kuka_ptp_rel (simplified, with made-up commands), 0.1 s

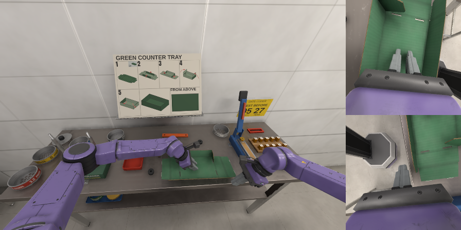R joints 111 74 54 115 96 72 -91, 421 -237 56, -8 47 -88, 99 17 0, 0. L joints 79 27 84 95 73 54 -30, 498 -57 19, 10 -56 -83, -99 -17 0, 18. Torso joints 697. Base. Camera 132 11 628, 79 10 -60, 13 -99 0

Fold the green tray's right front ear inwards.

R: PTP_REL {A1 -0.98, A2 -1.22, A3 0.03, A4 -1.28, A5 0.80, A6 -1.16, A7 -0.32}
R: GRIP(15.0)
L: GRIP(18.0)
